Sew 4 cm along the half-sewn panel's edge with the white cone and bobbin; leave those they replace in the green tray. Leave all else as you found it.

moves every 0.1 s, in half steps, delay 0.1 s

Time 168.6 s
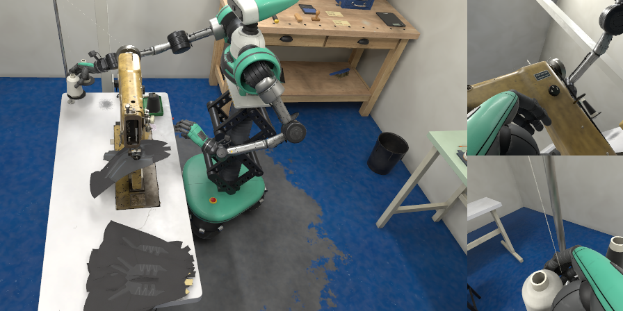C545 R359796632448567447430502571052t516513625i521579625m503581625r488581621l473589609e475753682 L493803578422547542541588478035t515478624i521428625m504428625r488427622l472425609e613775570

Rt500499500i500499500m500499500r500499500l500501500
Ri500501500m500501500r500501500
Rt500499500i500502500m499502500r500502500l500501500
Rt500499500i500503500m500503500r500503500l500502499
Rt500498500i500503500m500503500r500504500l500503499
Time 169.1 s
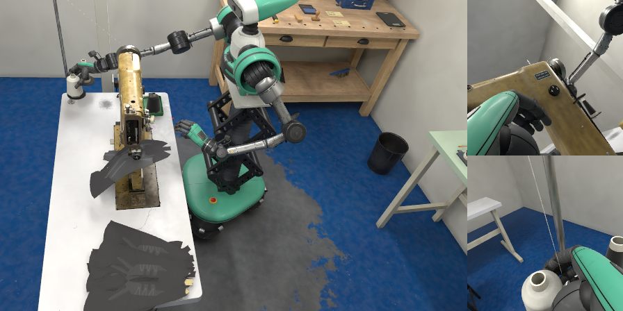C545 R359797632448567447430502571056t516510625i521580626m503583625r488582621l472589609e475753682 L493803578422547542541588478035t515478624i521428625m504428625r488427622l472425609e613775570

Rt500492500i500509500m500508500r500508500l500508497
Rt499488500i500513500m500512500r500512500l500511495
Rt499490500m501509500
Rr500505500l500504498
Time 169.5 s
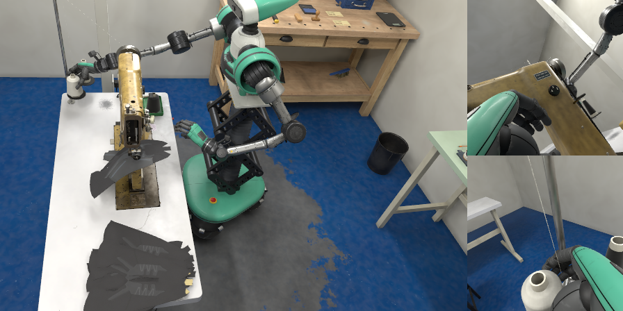C545 R359797632448567447430502571076t515501625i522592626m503593625r488593621l473598606e475753682 L493803578422547542541588478035t515478624i521428625m504428625r488427622l472425609e613775570

Rl499501500
Rl499499501
Rt500501500l500498501
Rl500497501
hold
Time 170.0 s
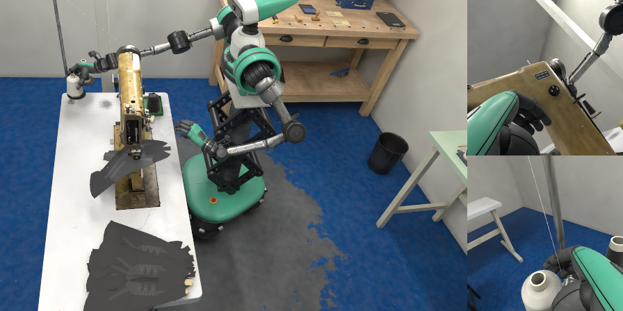C545 R359797632448567447430502571082t515498625i522595626m504595625r488595621l472598606e475753682 L493803578422547542541588478035t515478624i521428625m504428625r488427622l472425609e613775570

hold
R501484502
R503458505
R505438508
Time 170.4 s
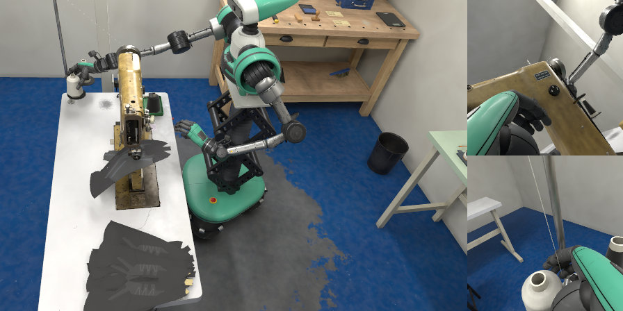C545 R359796632448567447430502571081t515499625i522595626m504595625r488595621l473593608e475754682 L493803578422547542541588478035t515478624i521428625m504428625r488427622l472425609e613775570

R509430511
R516434518
R527442532
R545460552498500501500
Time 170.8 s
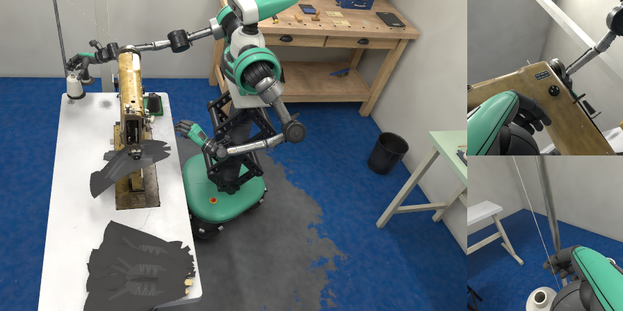C545 R361782634448567447430502571081t515499625i522595626m504595625r488595621l473593608e474757690 L493803578422547542541588478035t515478624i521428625m504428625r488427622l472425609e613775570

R562476572498500504500e521556605
R572488585498500504500e533554616
R577492589498498504500
R562494569
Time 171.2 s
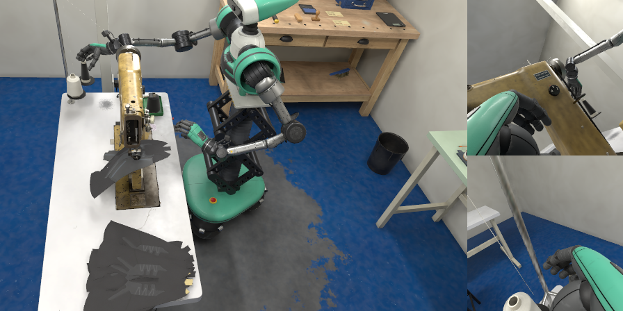C545 R373776647446565447430501571081t515499625i522595626m504595625r488595621l473593608e479767710 L493803578422547543541588478035t515478624i521428625m504428625r488427622l472425609e613775570

R534498535
hold
R497502499500500500500
hold
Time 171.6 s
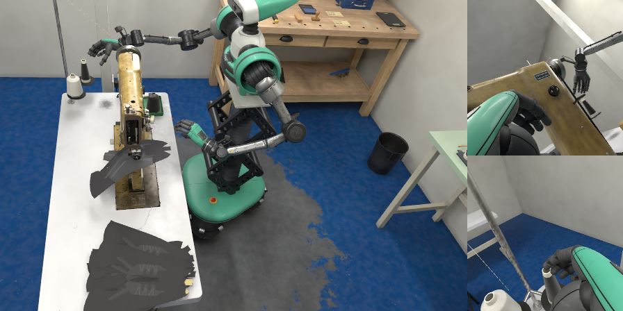C545 R382775656446564446429500571081t515499625i522595626m504595625r488595621l473593608e484771721 L493803578422547542541588478035t515478624i521428625m504428625r488427622l472425609e613775570

hold
Rt505502501i500503499m500501500
Rt530518500i501514496m500509500r500504500
Rt553546488i503532486m500526497r498517498l497509496
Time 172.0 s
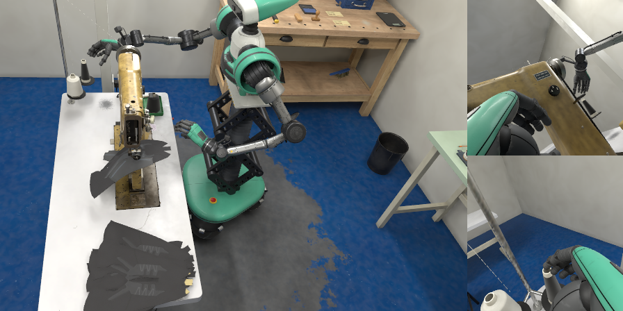C545 R381775656446564446429500571081t516499625i522595625m504595625r488595621l473593608e484771721 L493803578422547542541588478035t515478624i521428625m504428625r488427622l472425609e613775570

Rt552571469i504541476m500541490r497529492l493517491
Rt521581454i504528482m500546479r496537484l490522485
Rt489565459i502514489m500531480r497528483l491519484
Rt478536477i501508492l493516484
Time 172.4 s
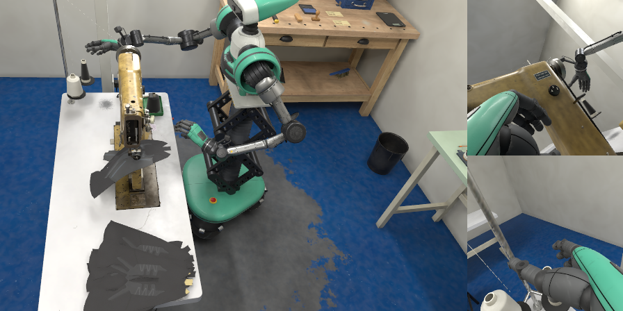C545 R381775656446564446430500571055t578567597i525636605m504638616r485625614l467608600e484771721 L493803578422547542541588478035t515478624i521428625m504428625r488427622l472425609e613775570

Rt488511494i499502498m500503497l496512486
Rt495495506i494480516m500479515r500493506l498505494
Rt495480512i491446529m499432520r502456518l502481514
Rt484466512i492417522m501400489r505413500l510439515
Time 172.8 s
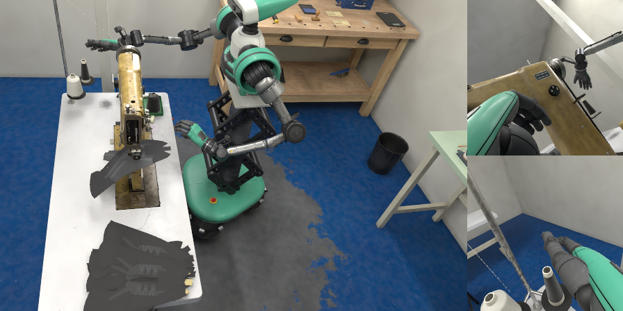C545 R381775656446564446429500571027t559601577i524637604m504648608r483638604l460623586e484771721 L493803578422547542541588478035t515478624i521428625m504428625r488427622l472425609e613775570

Rt473457503i496433509m502420458r506413462l516420485
Rt471461496i500461498m502460452r505447451l513440461
Rt479474493r502485466l509476460
Rt490489496l504497481
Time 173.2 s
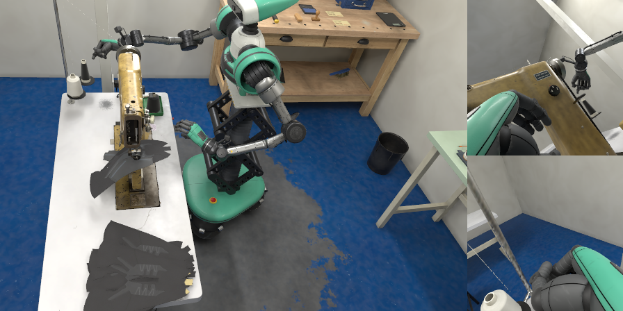C545 R381775656446564446429500571000t533558586i516556627m505546583r489541581l474541580e484771721 L493803578422547542541588478035t515478624i521428625m504428625r488427622l472425609e613775570

Rt496496498r500499494l501500494
Rt498498498i501496499r500500495l501500498 Le501490483
Le501472457
Ri500498500l500500499 Le500458436
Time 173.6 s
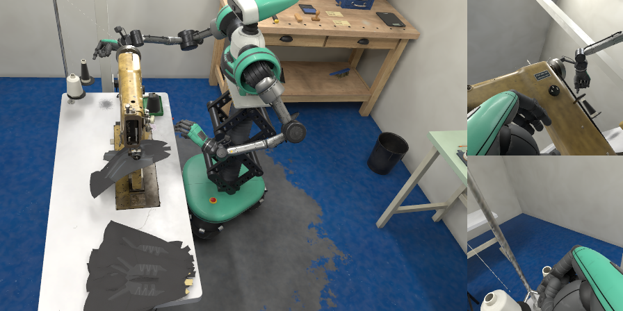C545 R381775656446564446429500571000t522545581i517552625m506544575r490539568l478539560e484771721 L493803578422547542541588478035t515478624i521428625m504428625r488427622l472425609e613774569

Ri500498500 Le494454430
Le488454432
L500500500e483454435
R500498500 Le480452437
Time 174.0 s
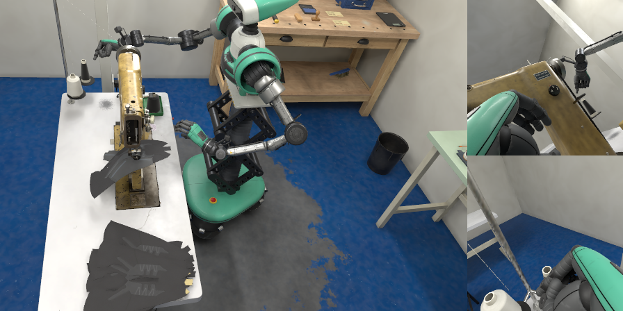C545 R381776656446564446429500571000t521545580i517548625m506544575r490540566l478539560e484771721 L493803578422547543541588478035t515478624i521428625m504428625r488427622l472425609e612766556

Le474454440
Le468454442
Le464452442
L500500500e458450444
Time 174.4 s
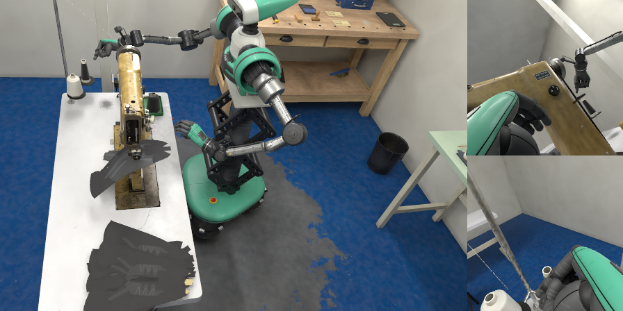C545 R381775656446564446429500571000t521544580i518547624m506544575r490540566l478539559e484771721 L493803578422547543541588478035t515478624i521428625m504428625r488427622l472425609e606756544

Le450450446
Le445450450
R519494500498494501500 L496500498497492499500t500505500i500495500m500495500r500496500l500496500e458466467
R555478501493484504500 L486496492492480503500t500507500i500493500m500493500r500493500l500493500
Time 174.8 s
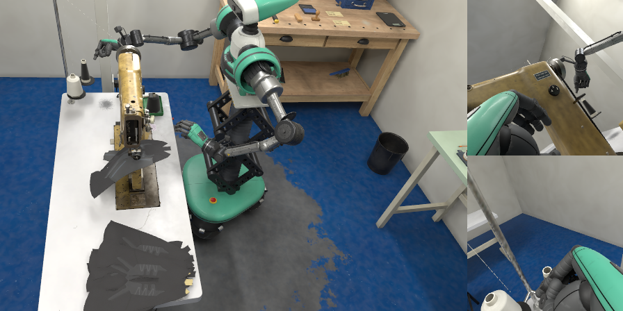C545 R381775656446564446429500571000t521544580i518547624m506544575r490540566l478539559e484771721 L493803578422546543541589478035t515478624i521428625m504428625r488427622l472425609e596746533

R586462502490476506500e537510571 L476492489488470507500
R601458503488472507500e543506579 L475492487485466510500
R603456502486470509500e544500578 L474492488485466510500
R600460498488470507500e547496575 L473494486485464510500
